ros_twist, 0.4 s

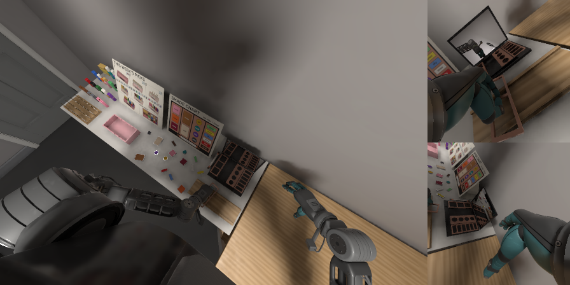R 379 -233 264, 0 1 -100, 70 71 1, 96, tips 15 -12 123, 21 106 124, 4 106 125, -13 107 122. L 201 74 25, 0 -1 -100, -100 7 -1, 0, tips 17 -37 106, 19 -54 108, 7 -44 69, -10 -41 61. Base. Head 35 69. Camera 206 32 896, 30 21 -93, 57 -82 0

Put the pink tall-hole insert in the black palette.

right_twist: {linear: {x: 0.000, y: 0.000, z: 0.000}, angular: {x: 0.00, y: 0.00, z: 0.00}}
right_gripper: {position: 0.096}
right_thumb: {thumb_x: 0.000, thumb_y: 0.000, thumb_z: 0.000}
right_index: {index_x: 0.000, index_y: 0.000, index_z: 0.000}
right_middle: {middle_x: 0.000, middle_y: 0.000, middle_z: 0.000}
right_ring: {ring_x: 0.000, ring_y: 0.000, ring_z: 0.000}
left_twist: {linear: {x: 0.119, y: -0.012, z: 0.045}, angular: {x: -0.16, y: 0.02, z: 0.12}}
left_gripper: {position: 0.000}
left_thumb: {thumb_x: 0.000, thumb_y: 0.000, thumb_z: 0.000}
left_index: {index_x: 0.000, index_y: 0.003, index_z: -0.001}
left_middle: {middle_x: 0.000, middle_y: 0.000, middle_z: -0.009}
left_ring: {ring_x: 0.000, ring_y: -0.003, ring_z: -0.007}
cmd_vel: {linear: {x: 0.000, y: 0.000}, angular: {z: 0.000}}
head: {pan: 0.00, tilt: 0.00}
